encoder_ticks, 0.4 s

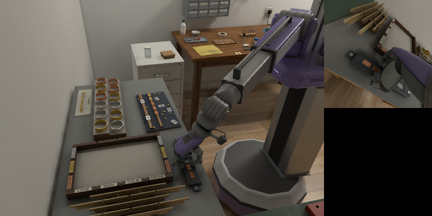R joints -41 81 216 -19 -57 47, 652 481 11, -14 5 -99, 99 4 -13, 8, tips 18 29 104, 18 68 104, 6 35 85, -9 31 78, -18 32 70. Torso joints 684. Base. Camera 824 1043 652, -12 -82 -56, -99 15 -1
1582,2969,216,1833,1397,2582,8,18,29,104,18,68,104,6,35,85,-9,31,78,-18,32,70,684,0,0,2048

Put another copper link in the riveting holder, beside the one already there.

1564,2965,201,1755,1425,2623,9,18,28,104,17,69,107,6,36,86,-9,31,78,-18,32,70,683,0,0,2048
